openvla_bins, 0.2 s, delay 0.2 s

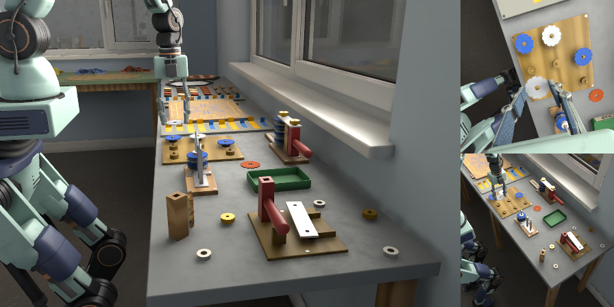R -171 -112 1160, 2 94 33, 99 -8 15, 56. Base. Camera 384, -1 -95 -33

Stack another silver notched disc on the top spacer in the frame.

145 131 93 128 128 128 93 128 128 128
